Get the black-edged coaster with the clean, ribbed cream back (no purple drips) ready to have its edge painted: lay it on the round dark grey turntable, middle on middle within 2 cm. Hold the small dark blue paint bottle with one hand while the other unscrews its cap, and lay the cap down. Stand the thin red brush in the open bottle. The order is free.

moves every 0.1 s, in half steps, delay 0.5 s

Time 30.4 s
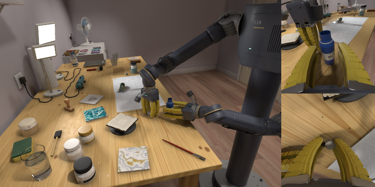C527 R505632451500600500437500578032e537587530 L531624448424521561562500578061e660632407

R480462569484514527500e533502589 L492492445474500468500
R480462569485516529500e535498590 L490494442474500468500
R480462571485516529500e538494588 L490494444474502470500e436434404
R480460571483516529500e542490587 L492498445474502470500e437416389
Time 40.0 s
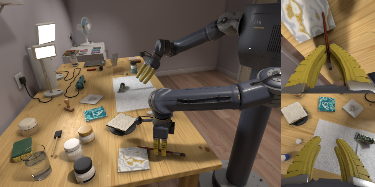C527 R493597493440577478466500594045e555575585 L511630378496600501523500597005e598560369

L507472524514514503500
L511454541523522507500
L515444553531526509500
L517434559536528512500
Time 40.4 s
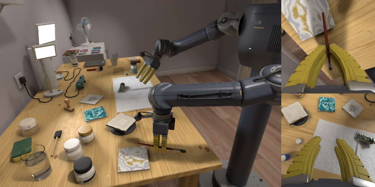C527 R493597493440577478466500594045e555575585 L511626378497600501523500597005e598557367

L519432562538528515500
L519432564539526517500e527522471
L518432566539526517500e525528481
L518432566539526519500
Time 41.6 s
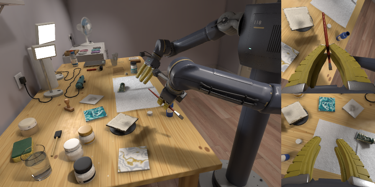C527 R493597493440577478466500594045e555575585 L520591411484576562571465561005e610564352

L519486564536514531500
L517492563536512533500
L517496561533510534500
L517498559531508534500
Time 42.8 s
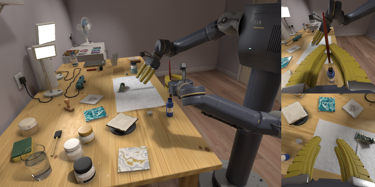C527 R493597493440577478466500594045e555575585 L531580446479507598598497521005e623602374

L503522503
L503528503
L502524500
L500524500
L500522500e502506509
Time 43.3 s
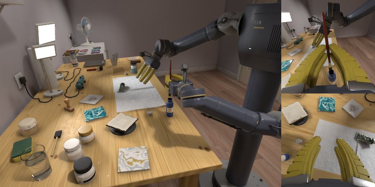C527 R493597493440577478466500594045e555575585 L531580447479504598598500521005e624604376

L500522500e502506509
L500522500e503506507
L500524500
L500524500
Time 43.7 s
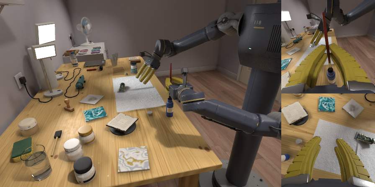C527 R493597493440577478466500594045e555575585 L531585448479504598598500521005e626606377

L500526500
L498530500
L500534500
L500534500
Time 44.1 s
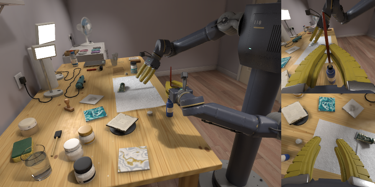C527 R493597493440577478466500594045e555575585 L531589448479504598598500521005e627607378

L500534500
L500530500
L500518500
hold
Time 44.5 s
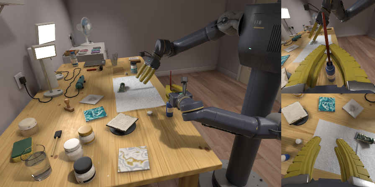C527 R493597493440577478466500594045e555575585 L531595448479504598598500521005e628608379

hold
hold
hold
L500500500500500500538
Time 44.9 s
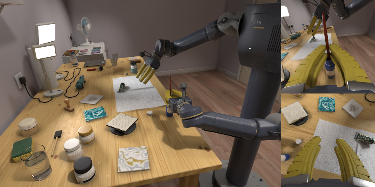C527 R493597493440577478466500594045e555575585 L531602448479504598598500521005e629609380

hold
hold
hold
hold
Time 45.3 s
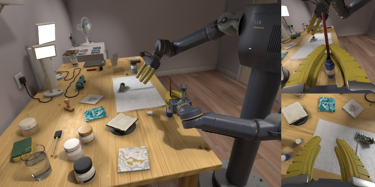C527 R493597493440577478466500594045e555575585 L531602448479504598598500521005e629610380

hold
hold
hold
L503500488
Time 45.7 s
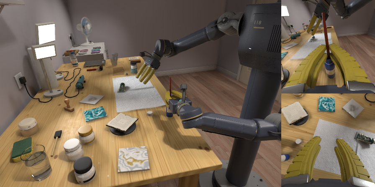C527 R493597493440577478466500594045e555575585 L531602448479504598598500521006e629610380

L507496469
R500500500500500500540 L511492441498500500540
R500500500500500500540 L517486416495498497540e522488446
R500500500500500500540 L518478400487492495540e530484431
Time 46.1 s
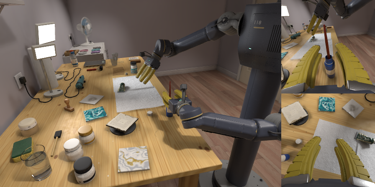C527 R493597493440577478466500594045e555575585 L531602448479504598598500521044e629610380

R500500500500500500540 L520470402477486493540e536478420
R500500500500502500540 L518466412469482491540e533468417
R500500500500502500540 L515466423468480489540
R500500498500500500531 L511468431468480489540
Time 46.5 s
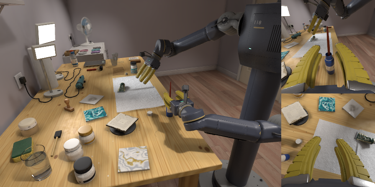C527 R493597493440577478466500594045e555575585 L533602442479504598598500521044e630609376

R500500500 L512470437470482489534
L510474447474484490500
L507480461481488492500
L503488478489494495500
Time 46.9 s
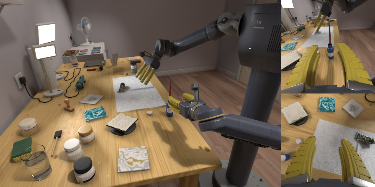C527 R493597493440577478466500594079e555575585 L537596422471520594595499530063e637604360

hold
L500500498
hold
hold
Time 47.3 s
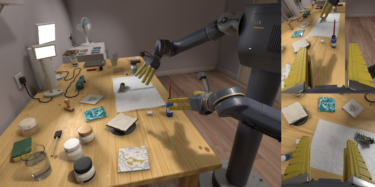C527 R493597493440577478466500594106e555575585 L539590409461542582590500543110e641595346

hold
hold
hold
hold
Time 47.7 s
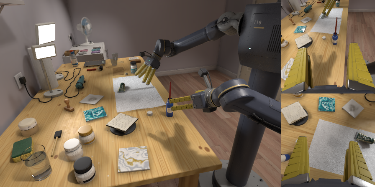C527 R493597493440577478466500594110e555575585 L539588406460547579589500545110e642592343

hold
hold
hold
hold
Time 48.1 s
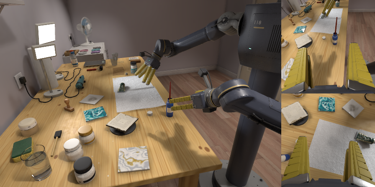C527 R493597493440577478466500594110e555575585 L539588406460547579589500545110e642592343

hold
hold
hold
hold
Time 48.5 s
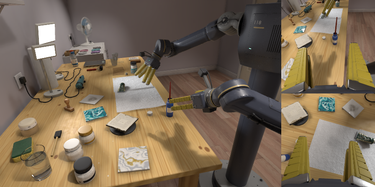C527 R493597493440577478466500594110e555575585 L539588406460547579589500545110e642592343

hold
hold
hold
hold
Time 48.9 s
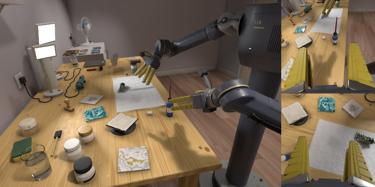C527 R493597493440577478466500594110e555575585 L539588406460547579589500545110e642592343

done
